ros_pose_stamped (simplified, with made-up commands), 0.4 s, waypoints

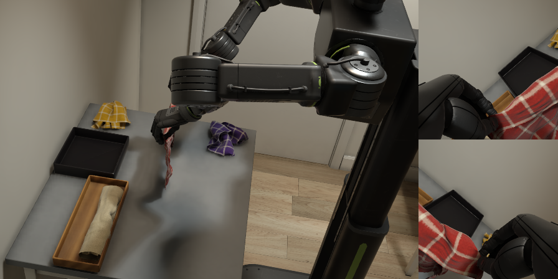R 468 -167 232, 6 3 -100, 100 1 6, 0, tips 14 38 103, 18 48 106, 4 45 104, -10 41 102, -23 43 92. L 467 32 233, 7 -3 -100, -100 0 -7, 0, tips 13 -39 102, 17 -49 105, 3 -46 104, -11 -43 102, -23 -46 92. Base. Camera 286 1093 1111, 5 -78 -63, -98 -15 11
right_pose: {position: {x: 0.4678, y: -0.1669, z: 0.2321}, orientation: {x: 0.704, y: 0.709, z: 0.034, w: 0.010}}
right_gripper: {position: 0.0000}
right_thumb: {thumb_x: 0.0140, thumb_y: 0.0383, thumb_z: 0.1026}
right_index: {index_x: 0.0180, index_y: 0.0480, index_z: 0.1058}
right_middle: {middle_x: 0.0040, middle_y: 0.0449, middle_z: 0.1041}
right_ring: {ring_x: -0.0101, ring_y: 0.0413, ring_z: 0.1020}
right_little: {little_x: -0.0228, little_y: 0.0430, little_z: 0.0921}
left_pose: {position: {x: 0.4671, y: 0.0316, z: 0.2333}, orientation: {x: -0.708, y: 0.705, z: -0.036, w: 0.013}}
left_gripper: {position: 0.0000}
left_thumb: {thumb_x: 0.0130, thumb_y: -0.0390, thumb_z: 0.1018}
left_index: {index_x: 0.0170, index_y: -0.0494, index_z: 0.1051}
left_middle: {middle_x: 0.0029, middle_y: -0.0463, middle_z: 0.1039}
left_ring: {ring_x: -0.0108, ring_y: -0.0434, ring_z: 0.1019}
left_little: {little_x: -0.0229, little_y: -0.0456, little_z: 0.0919}
base: {forward: 0.0000, left: 0.0000, turn_left: 0.000}

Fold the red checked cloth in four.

right_pose: {position: {x: 0.4683, y: -0.1667, z: 0.2334}, orientation: {x: 0.704, y: 0.709, z: 0.035, w: 0.010}}
right_thumb: {thumb_x: 0.0154, thumb_y: 0.0517, thumb_z: 0.0953}
right_index: {index_x: 0.0168, index_y: 0.0347, index_z: 0.1005}
right_middle: {middle_x: 0.0041, middle_y: 0.0418, middle_z: 0.1028}
right_ring: {ring_x: -0.0102, ring_y: 0.0417, ring_z: 0.1020}
left_pose: {position: {x: 0.4670, y: 0.0320, z: 0.2340}, orientation: {x: -0.708, y: 0.706, z: -0.037, w: 0.013}}
left_thumb: {thumb_x: 0.0145, thumb_y: -0.0500, thumb_z: 0.0958}
left_index: {index_x: 0.0170, index_y: -0.0391, index_z: 0.1012}
left_middle: {middle_x: 0.0032, middle_y: -0.0435, middle_z: 0.1027}
left_ring: {ring_x: -0.0108, ring_y: -0.0443, ring_z: 0.1019}
left_little: {little_x: -0.0229, little_y: -0.0455, little_z: 0.0919}
base: {forward: -0.0006, left: 0.0000, turn_left: 0.000}
